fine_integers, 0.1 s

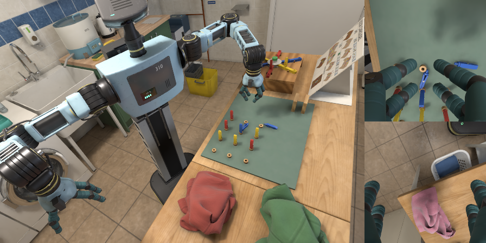R 361 -440 258, 0 0 -100, 0 100 0, 112, tips 19 -66 131, 19 66 131, -19 66 131, -19 -66 131. L 305 375 147, -4 2 -100, 92 40 -2, 20, tips 18 18 131, 19 -18 131, -19 -18 131, -19 19 131. Base. Camera 802 -257 776, -66 32 -68, 58 79 -19
36074,-44034,25794,10,-31404,12,11170,1856,-6587,13115,1857,6572,13120,-1857,6572,13120,-1857,-6572,13121,30547,37512,14667,-17023,-25906,12,2015,1823,1807,13095,1857,-1828,13097,-1857,-1789,13069,-1857,1852,13109,0,0,0

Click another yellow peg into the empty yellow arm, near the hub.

36102,-44041,25771,11,-31407,6,11170,1856,-6583,13117,1857,6567,13123,-1857,6567,13123,-1857,-6567,13123,33427,29609,13418,-17148,-26090,78,1949,1826,1758,13050,1857,-1770,13095,-1857,-1818,13055,-1857,1821,13123,-1,5,-2
